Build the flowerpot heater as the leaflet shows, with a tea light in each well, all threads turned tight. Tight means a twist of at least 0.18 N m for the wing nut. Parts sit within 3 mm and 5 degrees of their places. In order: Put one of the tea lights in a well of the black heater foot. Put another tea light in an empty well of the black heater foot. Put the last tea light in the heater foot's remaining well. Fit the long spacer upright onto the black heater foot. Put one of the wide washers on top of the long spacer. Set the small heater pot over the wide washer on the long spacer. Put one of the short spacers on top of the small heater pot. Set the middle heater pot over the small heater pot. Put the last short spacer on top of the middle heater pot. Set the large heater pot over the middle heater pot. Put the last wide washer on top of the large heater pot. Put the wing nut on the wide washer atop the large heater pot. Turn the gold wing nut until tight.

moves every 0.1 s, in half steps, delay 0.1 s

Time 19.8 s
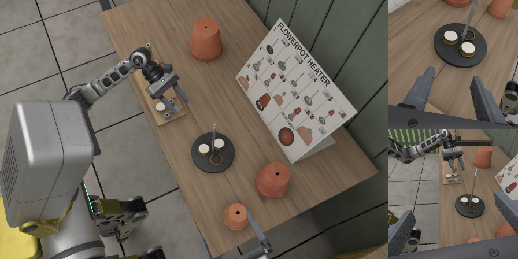C564 R511684279469535588588475541110e492719200 L480739391561561449436500423050e388738396

L443494530500464500500
L441500531500464500500
L441510531500466500500e438518455
L441518531498466501500e445524446
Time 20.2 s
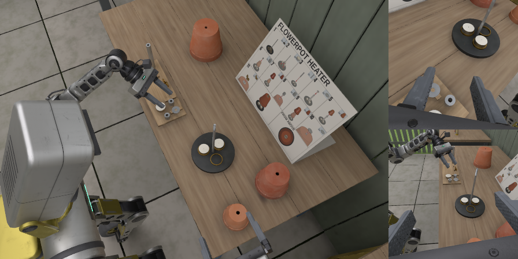C564 R511684279469535588588475541110e492719200 L467739398572561468459501409050e371739391

L444528532498466501500e449524438
L447536529500468500500
L459532522501476502500
L473522514501484502500
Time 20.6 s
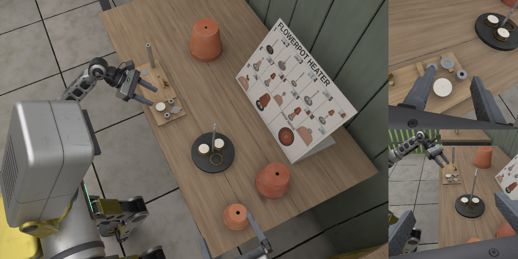C564 R511684279469535588588475541110e492719200 L454745404578561487483500401050e359744378

L488510507500492500500
L496504501
hold
hold
L516516498
